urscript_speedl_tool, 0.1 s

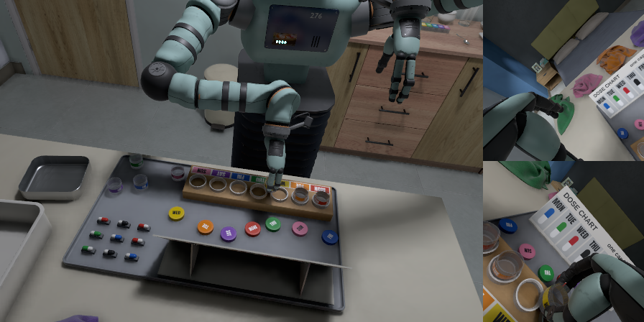R 126 632 575, 0 100 0, -12 0 -99, 28, tips 13 18 104, 18 59 105, 4 60 105. L 302 330 569, 0 100 0, 0 0 100, 81, tips 13 10 103, 18 -89 104, 3 -90 105. Base. Camera 721, 5 70 71, 100 -7 0

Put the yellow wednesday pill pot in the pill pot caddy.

speedl(in_tool([0.074, -0.007, 0.024, 0.00, 0.00, 0.00]), a=5) # right
rq_move(213) # right
set_thumb([0.000, 0.000, 0.000]) # right
set_index([0.000, 0.000, 0.000]) # right
set_middle([0.000, 0.000, 0.000]) # right
speedl(in_tool([-0.003, 0.000, 0.000, 0.00, 0.00, 0.00]), a=5) # left
rq_move(0) # left
set_thumb([0.000, 0.000, 0.000]) # left
set_index([0.000, 0.000, 0.000]) # left
set_middle([0.000, 0.000, 0.000]) # left
set_base([0.000, 0.000, 0.00])
